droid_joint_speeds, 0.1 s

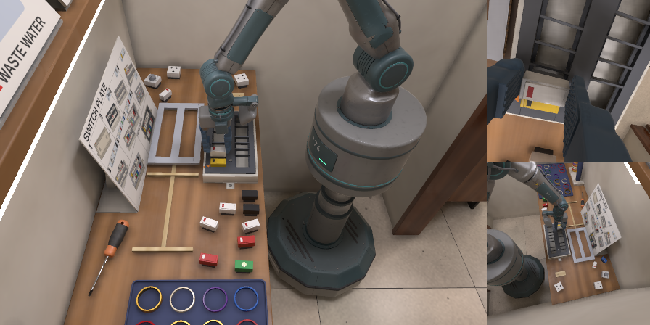R joints 8 31 117 2 36 -76, 481 -60 934, -8 3 -100, -91 40 8, 43. Torso joints 226. Base. Camera 766 616 1731, -30 -57 -76, -91 42 4

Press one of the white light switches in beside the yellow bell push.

[0.02, 0.08, 0.02, 0.00, -0.09, -0.02, 0.62, 0.000, 0.000, 0.000, 0.00]
